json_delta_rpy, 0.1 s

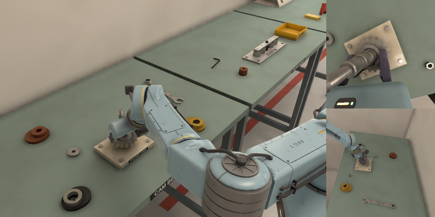R 609 -43 63, 40 -41 -82, -71 -71 0, 55. Camera 394 638 639, 14 -80 -58, -99 -17 0

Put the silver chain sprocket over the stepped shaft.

{"arm": {"position": {"x": -0.3, "y": -0.4, "z": 17.7}, "rotation": {"roll": 0.3, "pitch": 0.3, "yaw": 0.8}, "grip": 0.82}}
